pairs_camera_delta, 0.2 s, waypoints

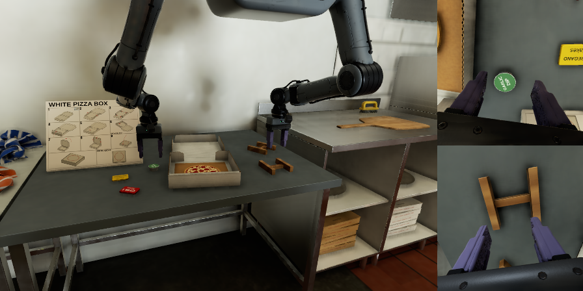R 252 -6 1167, -2 95 32, -92 10 -37, 60. L -275 35 1086, -2 95 31, -99 3 -14, 66. Base. Camera 461, 2 -95 -31

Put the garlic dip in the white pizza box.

R: position x=+0 y=+0 z=+0 rotation rx=+0.0 ry=-0.6 rz=-0.1 | L: position x=+0 y=+27 z=+39 rotation rx=+0.0 ry=+0.0 rz=+0.0 | base forward=+0 left=+0 turn_left=+0.0
